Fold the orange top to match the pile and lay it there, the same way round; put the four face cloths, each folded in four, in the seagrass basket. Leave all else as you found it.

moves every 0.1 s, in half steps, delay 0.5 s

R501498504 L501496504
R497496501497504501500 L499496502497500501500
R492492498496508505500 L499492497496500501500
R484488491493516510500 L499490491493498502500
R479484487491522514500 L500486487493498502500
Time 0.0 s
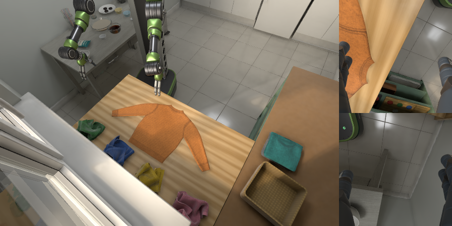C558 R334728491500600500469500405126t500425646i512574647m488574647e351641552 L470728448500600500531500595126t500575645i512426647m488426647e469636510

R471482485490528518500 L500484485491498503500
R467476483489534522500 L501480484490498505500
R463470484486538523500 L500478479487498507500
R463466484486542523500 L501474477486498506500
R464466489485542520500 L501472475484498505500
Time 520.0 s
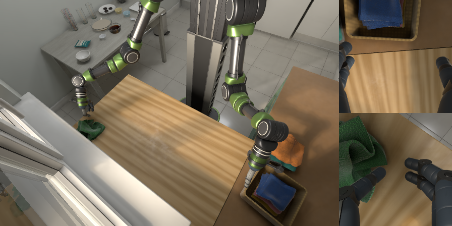C558 R348742407493599491499509600028t500477646i512522647m488522647e428672468 L578698296520596483429502429126t500572646i512429647m488429647e571683395

R496514492500492494500 L420498529515504513500
R497514491499494496500 L418498529515504513500
R500516487 L420500529514504515500
R501516484 L418500529514504515500
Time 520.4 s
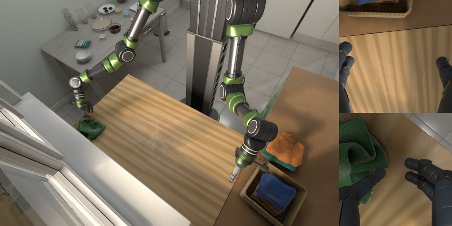C558 R346745407497599490493509599028t500477646i512522647m488522647e422668466 L564698301512599490427502432126t500572646i512429647m488429647e568683395

R503514482 L420502529516506516500
R503510484 L420504529517506514500
R506506489e455426469 L420506529517506514500
R506500495e464440476 L420508529514504515500
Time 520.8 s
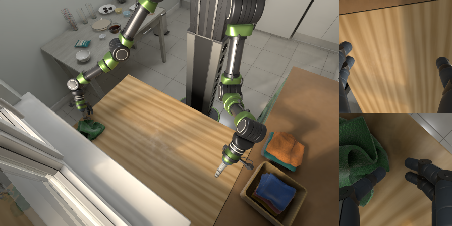C558 R345748405501600490489510599028t500477646i512522647m488522647e416661463 L549698306505600499425503434126t500572646i512429647m488429647e565683394

Re481466488 L420508529514504515500
L420508529514504515500
L419510531515504513500
L419512531514504515500
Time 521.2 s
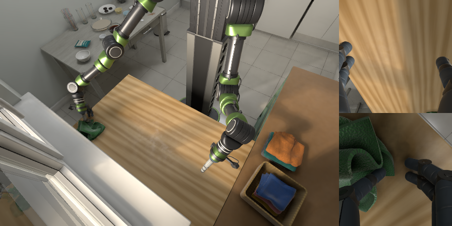C558 R345751402501599490488510599028t500477646i512522647m488522647e410653458 L535698310497600508423502436126t500572646i512429647m488429647e562682393

L420512529514504515500
L425512527514504515500
L431510525513504512500
L440510523512504510500
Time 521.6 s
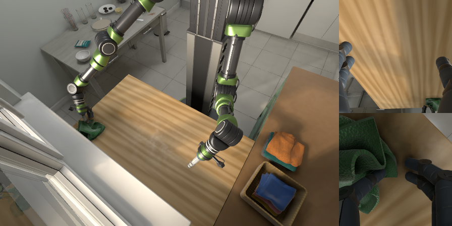C558 R345751401501599490488510599028t500477646i512522647m488522647e405645456 L521700315489598516421502438126t500572646i512429647m488429647e559682393

L447508521510504509500
L457508516508502509500
L467504513506502506500
L481504509
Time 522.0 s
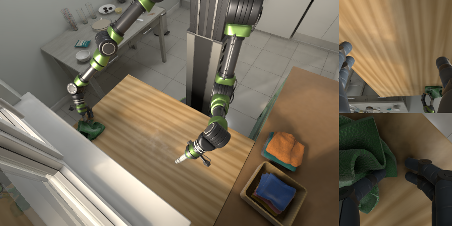C558 R345751401501599490488510599028t500477646i512522647m488522647e405646456 L508702320482595525420501440126t500572646i512429647m488429647e556682393

hold
hold
L501498503499500502500
hold
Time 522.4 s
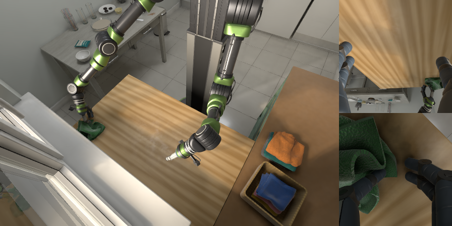C558 R345751401501599490488510599028t500477646i512522647m488522647e405646456 L498704324478592531418500442126t500572646i512429647m488429647e553681393

hold
hold
hold
hold
